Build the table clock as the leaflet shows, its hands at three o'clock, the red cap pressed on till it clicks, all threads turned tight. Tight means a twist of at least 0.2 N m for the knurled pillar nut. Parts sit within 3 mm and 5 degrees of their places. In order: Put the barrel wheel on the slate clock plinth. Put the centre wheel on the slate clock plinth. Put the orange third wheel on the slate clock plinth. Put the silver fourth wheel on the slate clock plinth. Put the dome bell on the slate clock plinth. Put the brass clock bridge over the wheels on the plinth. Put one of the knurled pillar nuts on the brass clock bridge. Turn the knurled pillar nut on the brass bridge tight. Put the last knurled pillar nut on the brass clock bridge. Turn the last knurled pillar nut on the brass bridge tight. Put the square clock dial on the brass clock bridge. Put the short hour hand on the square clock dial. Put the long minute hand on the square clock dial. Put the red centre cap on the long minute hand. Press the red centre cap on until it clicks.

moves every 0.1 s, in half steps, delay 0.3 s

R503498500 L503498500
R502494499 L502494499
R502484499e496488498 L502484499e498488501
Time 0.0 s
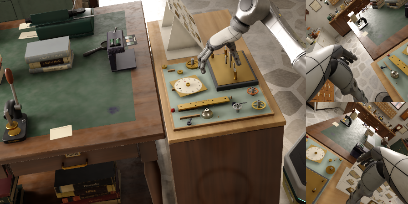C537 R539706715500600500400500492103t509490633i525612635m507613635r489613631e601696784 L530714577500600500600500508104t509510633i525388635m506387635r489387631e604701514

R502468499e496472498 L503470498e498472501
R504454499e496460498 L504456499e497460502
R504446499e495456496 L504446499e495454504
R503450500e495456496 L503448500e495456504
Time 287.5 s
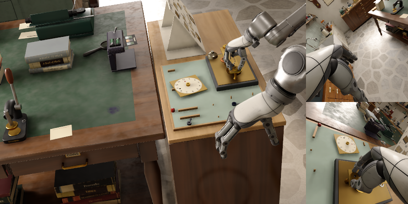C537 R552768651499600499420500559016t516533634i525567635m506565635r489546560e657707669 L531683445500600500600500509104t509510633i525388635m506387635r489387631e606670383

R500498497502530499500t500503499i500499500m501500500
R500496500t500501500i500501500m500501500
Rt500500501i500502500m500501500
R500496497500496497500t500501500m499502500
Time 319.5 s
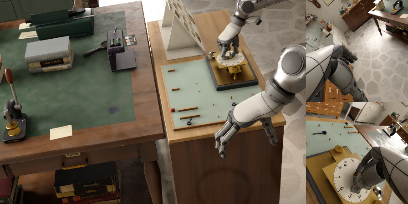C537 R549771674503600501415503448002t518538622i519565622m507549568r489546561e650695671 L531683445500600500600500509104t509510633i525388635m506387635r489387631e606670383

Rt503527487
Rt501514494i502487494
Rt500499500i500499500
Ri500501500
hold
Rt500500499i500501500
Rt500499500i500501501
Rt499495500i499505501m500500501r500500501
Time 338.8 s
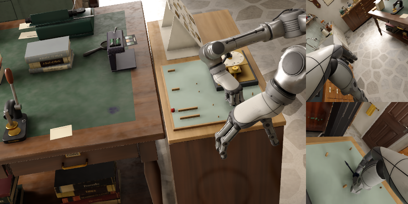C537 R545788614502600496557496418003t517537622i518566624m507547580r489544571e610722647 L531683445500600500600500509104t509510633i525388635m506387635r489387631e606670383

Rt500506498m500500497r500500497
Rt500506498m500500497r500500497
Rt500506498m500500497r500501497
hold
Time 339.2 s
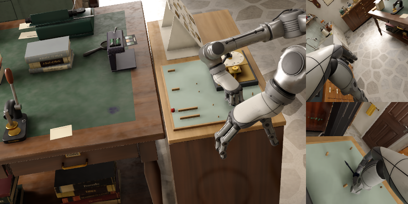C537 R545788615502600497557496418003t518537622i518566623m507547575r489544567e610722647 L531683445500600500600500509104t509510633i525388635m506387635r489387631e606670383

R503496500t500506498m500500497r500501497
R503494500
R502492499t500506498m500500497r500501498
R502490499
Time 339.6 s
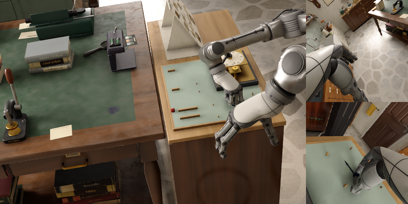C537 R545788615502600497557496418003t518537622i518566623m507547572r489545563e610722648 L531683445500600500600500509104t509510633i525388635m506387635r489387631e606670383

R502480499t500506498m500501498r500501499
R503472498
R503478498
Rt500506498
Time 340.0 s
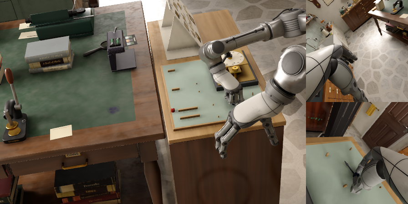C537 R545787615502600497557496418003t518537622i518566623m507547569r489546561e610721648 L531683445500600500600500509104t509510633i525388635m506387635r489387631e606670383

Rt500506498
Rt500506498
R502496499500502500500t500506498
R503488500500512500500t500506498e503490508
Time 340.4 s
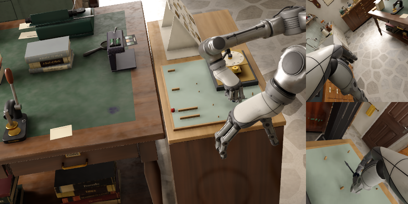C537 R545783615502600497557496418003t518537622i518566623m507548568r489546561e610720649 L531683445500600500600500509104t509510633i525388635m506387635r489387631e607670383

R502480503500524500500t500506498
R503474508500532500500t500506498
R504474509500536500500t500506498
R505476514500536500500t500506498
R505476516501536502500t500506498
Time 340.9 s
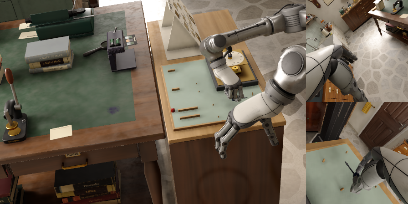C537 R545781615502600497546496411003t518537622i518566623m507548568r489546561e614717653 L531683445500600500600500509104t509510633i525388635m506387635r489387631e607670383

R503478518501536502500t500506498
R503480520500536500500t499506498
R504482522498536501500t499506498
R505484521498536501500t499506498
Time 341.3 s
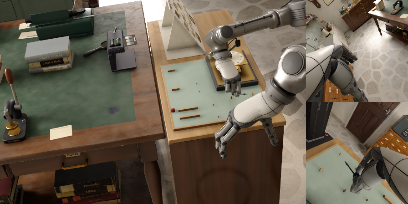C537 R545776619501600498519498402003t518537622i518566623m507548568r489546561e622714658 L531683445500600500600500509104t509510633i525388635m506387635r489387631e606670383

R507486522500536500500t499506498i501494498
R505486524500536500500t499506498
R503486525501536502500t499506498
R505488524501536502500t499506498
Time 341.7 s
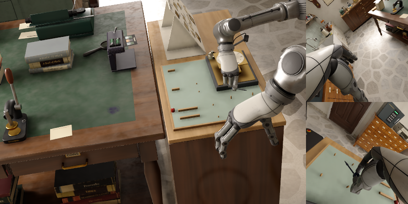C537 R546772623500600497491497400003t518537622i518566623m507548568r489546561e630710663 L531683445500600500600500509104t509510633i525388635m506387635r489387631e606670383

R505488524500536500500t499506498
R506490525500536500500t499506498e532476513
R505490524501536502500t499506498e530472513
R505490524500536500500t499506498e528472511
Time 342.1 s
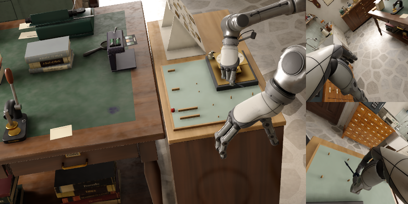C537 R546770629499600498464498407003t518537622i518565623m507548568r489546561e639705666 L531683445500600500600500509104t509510633i525388635m506387635r489387631e606670383

R505490524500536500500t499506498
R505490524501536502500t499506498
R506490525501536502500t499506498
R506490525500536500500t499506498
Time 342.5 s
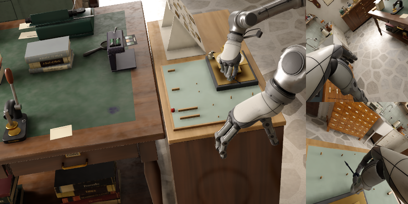C537 R547768635499600498440498420003t518537622i518565623m507548568r489546561e645699669 L531683445500600500600500509104t509510633i525388635m506387635r489387631e606670383

R503488525500536500500t499506498
R505488524500536500500t499506498
R505490524500536500500t499506498
R505490524503538500500t499506498
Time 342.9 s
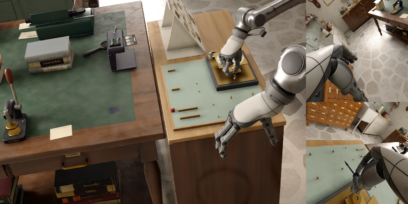C537 R547766641499600498420498440003t518537622i518565623m507548568r489546561e651692671 L531683445500600500600500509104t509510633i525388635m506387635r489387631e606670383

R505490524503538500500t499506498
R505490524500536500500t499506498
R505490526500536500500t499506498
R503490525500536500500t499506498
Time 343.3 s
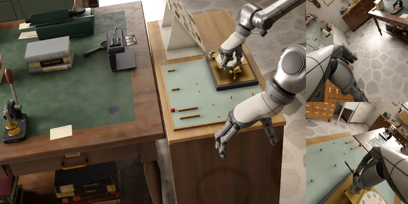C537 R548764646499600499406499465003t518537622i518565623m507548568r489546561e655689672 L531683445500600500600500509104t509510633i525388635m506387635r489387631e606670383

R505490524500536500500t499506498
R505490524502536499500t499506498
R505490524502536499500t499506498
R505490524500536500500t499506498
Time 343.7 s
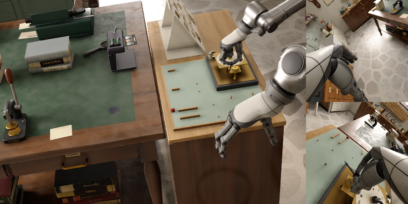C537 R548762652499600499400499492003t518537622i518565623m507548568r489546561e660694671 L531683445500600500600500509104t509510633i525388635m506387635r489387631e606670383

R503490525500536500500t499506498
R503490525502536499500t499506498
R505490524502536499500t499506498
R505490524502536499500t499506498
